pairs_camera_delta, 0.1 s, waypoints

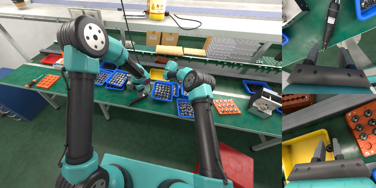R 281 -212 1066, 22 2 98, 94 27 -21, 24. L -25 -16 832, -1 65 76, 62 60 -51, 56. Camera 747, 0 -64 -76

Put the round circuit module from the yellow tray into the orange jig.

R: position x=+43 y=+14 z=-12 rotation rx=-0.3 ry=+0.4 rz=+0.5 grip=-3 | L: position x=+4 y=+19 z=+21 rotation rx=+0.2 ry=+0.3 rz=+0.2
